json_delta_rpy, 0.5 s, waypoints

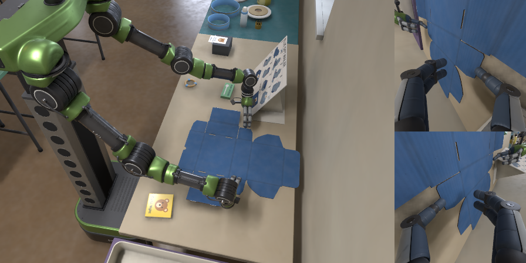R 695 -174 42, 19 79 -59, 13 57 81, 52, tips 0 -36 146, 12 33 146, -12 33 146. L 719 202 42, 10 -80 -59, -6 59 -81, 52, tips 0 36 145, 12 -33 147, -12 -33 147. Base. Camera 672 -910 1243, -12 64 -75, 99 17 -1

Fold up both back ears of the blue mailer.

{"right": {"position": {"x": -1.6, "y": 4.8, "z": 28.2}, "rotation": {"roll": 9.6, "pitch": -1.9, "yaw": -0.2}, "grip": 0.33, "thumb": {"thumb_x": 0.0, "thumb_y": 3.9, "thumb_z": 0.5}, "index": {"index_x": 0.0, "index_y": -0.4, "index_z": 0.4}, "middle": {"middle_x": 0.0, "middle_y": -0.4, "middle_z": 0.4}}, "left": {"position": {"x": -1.5, "y": -3.8, "z": 28.8}, "rotation": {"roll": -9.8, "pitch": -0.7, "yaw": 0.1}, "grip": 0.33, "thumb": {"thumb_x": 0.0, "thumb_y": -3.7, "thumb_z": 1.2}, "index": {"index_x": 0.0, "index_y": -0.3, "index_z": 0.1}, "middle": {"middle_x": 0.0, "middle_y": -0.3, "middle_z": 0.1}}, "base": {"forward": 0.1, "left": 0.3, "turn_left": 0.0}}
